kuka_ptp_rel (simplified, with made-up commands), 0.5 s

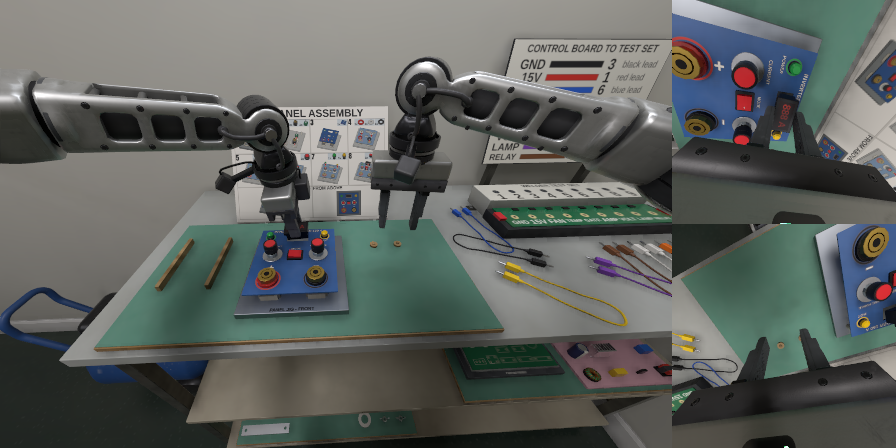R joints 100 34 -85 96 -80 100 -108, 449 -130 134, 0 -1 -100, 15 99 -1, 44. L joints 111 25 -108 92 -78 72 154, 498 64 95, 18 -9 -98, 98 1 18, 27. Torso joints 328. Base. Camera 127 -4 375, 80 -4 -60, -4 -100 0

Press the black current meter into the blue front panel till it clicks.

L: PTP_REL {A1 0.09, A2 0.98, A3 -0.18, A4 1.42, A5 -0.37, A6 -0.25, A7 0.45}
L: GRIP(18.3)
